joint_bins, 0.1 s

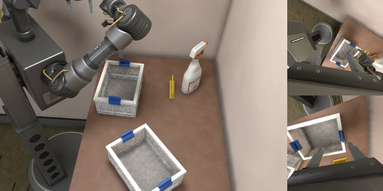R joints 133 21 -109 117 -69 34 52, 437 -144 246, 0 -1 -100, 72 69 0, 80. L joints 157 4 -97 100 -71 65 73, 323 11 434, 0 0 -100, 87 -49 0, 80. Torso joints 739. Base. Camera -165 -1051 1166, 41 50 -76, 78 -62 1

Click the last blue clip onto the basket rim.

done
